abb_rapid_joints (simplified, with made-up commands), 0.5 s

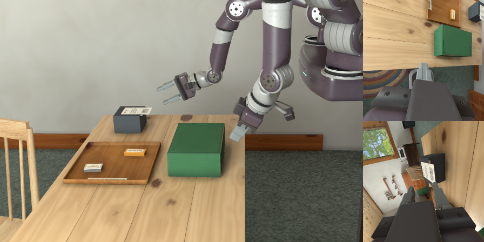R joints 16 62 39 65 -17 -54 95, 642 -302 925, 92 -2 -38, -38 1 -92, 48. L joints 41 39 9 134 101 34 -150, 360 287 1003, 43 -36 -83, -20 -93 30, 0. Torso joints 827. Base. Camera 373 1487 1520, 10 -93 -36, -99 -9 -5
T_ROB_R: MoveAbsJ [16.1,61.7,39.4,64.6,-16.8,-53.8,94.5], v10, fine, tool0;
T_ROB_R: g_MoveTo 48.1;
T_ROB_L: MoveAbsJ [41.3,38.8,8.5,133.8,100.8,34.4,-149.8], v10, fine, tool0;
T_ROB_L: g_MoveTo 0.0;
Set_torso [827.2];
Set_base [0.0,0.0,0.0];

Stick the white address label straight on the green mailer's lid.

T_ROB_R: MoveAbsJ [14.9,80.0,29.1,47.8,-16.9,-45.3,97.1], v150, fine, tool0;
T_ROB_L: MoveAbsJ [41.4,38.8,8.6,133.8,100.8,34.4,-149.9], v10, fine, tool0;
T_ROB_L: g_MoveTo 0.4;
Set_base [-0.1,0.1,0.0];
